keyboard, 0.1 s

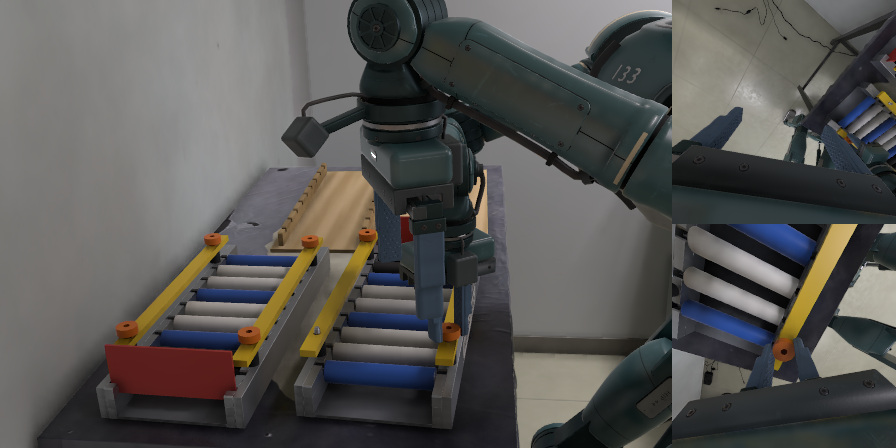R 113 490 924, 0 100 0, 91 0 40, 27. L 44 280 630, 1 100 0, -19 0 98, 110. Base. Camera 590, -2 35 94, 100 6 0

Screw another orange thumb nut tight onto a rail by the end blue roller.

R> e5 x6
